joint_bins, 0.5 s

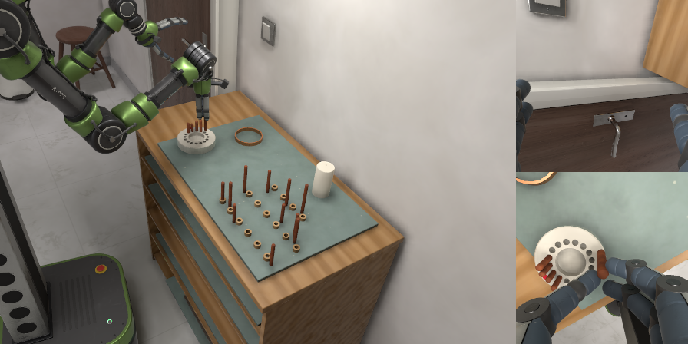R joints -20 23 93 28 -90 134, 583 13 1034, 1 -5 -100, -31 -95 4, 2, tips 0 -10 146, 12 12 147, -12 7 146. L joints 12 2 132 0 -106 0, 576 327 1161, 91 19 -38, -37 -8 -93, 126, tips 0 75 145, 12 -74 147, -12 -74 147. Torso joints 731. Base. Camera 229 -1209 1825, 33 70 -63, 93 -37 6

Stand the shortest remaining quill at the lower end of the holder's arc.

98 125 104 124 156 126 0 128 128 128 128 128 128 128 128 128 128 128 128 128 128 128 255 128 128 128 128 128 128 128 128 128 128 128 128 128
